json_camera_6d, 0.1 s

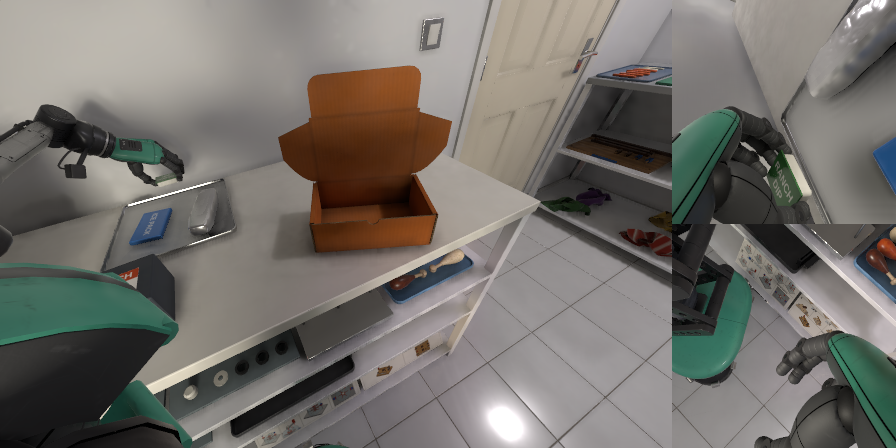R 425 262 225, 14 97 22, -63 -8 77, 60, tips 15 9 124, 24 85 125, 6 85 125, -9 41 66, -22 39 59. L -468 -123 668, -9 45 89, -91 32 -25, 44, tips 16 -19 124, 21 -78 126, 4 -78 126, -12 -72 122, -28 -90 109. Base. Head 32 33. Camera 1275, -8 -75 -65
{"right": {"position": [0.425, 0.262, 0.225], "rotation": [-0.762, 0.246, -0.600, -0.633, -0.085, 0.769], "gripper": 0.060, "thumb": [0.015, 0.009, 0.124], "index": [0.024, 0.085, 0.125], "middle": [0.006, 0.085, 0.125], "ring": [-0.009, 0.041, 0.066], "little": [-0.022, 0.039, 0.059]}, "left": {"position": [-0.468, -0.123, 0.668], "rotation": [0.398, 0.836, -0.378, -0.913, 0.321, -0.252], "gripper": 0.044, "thumb": [0.016, -0.019, 0.124], "index": [0.021, -0.078, 0.126], "middle": [0.004, -0.078, 0.126], "ring": [-0.012, -0.072, 0.122], "little": [-0.028, -0.090, 0.109]}, "base": [0.000, 0.000, 0.000], "head": [0.550, 0.579]}

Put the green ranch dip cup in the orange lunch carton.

{"right": {"position": [0.425, 0.263, 0.225], "rotation": [-0.762, 0.246, -0.600, -0.633, -0.085, 0.769], "gripper": 0.060, "thumb": [0.015, 0.010, 0.124], "index": [0.023, 0.085, 0.125], "middle": [0.006, 0.085, 0.126], "ring": [-0.009, 0.041, 0.066], "little": [-0.021, 0.039, 0.059]}, "left": {"position": [-0.468, -0.123, 0.668], "rotation": [0.398, 0.836, -0.377, -0.913, 0.321, -0.253], "gripper": 0.029, "thumb": [0.015, -0.035, 0.121], "index": [0.021, -0.073, 0.125], "middle": [0.004, -0.067, 0.123], "ring": [-0.012, -0.072, 0.121], "little": [-0.028, -0.090, 0.109]}, "base": [0.000, 0.000, 0.000], "head": [0.548, 0.581]}
